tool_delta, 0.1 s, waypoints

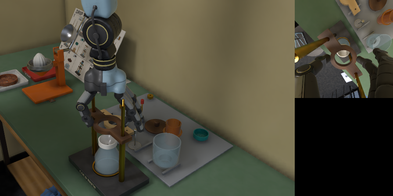R -85 564 810, 4 100 0, 100 -4 3, 77, tips 0 -52 176, 30 95 176, 0 48 178, -30 95 177. Base. Camera 771, 3 51 86, 100 -6 0

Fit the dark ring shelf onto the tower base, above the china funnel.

R500500500501500500486t500504500i500501500m500496500r500501500 B500500500
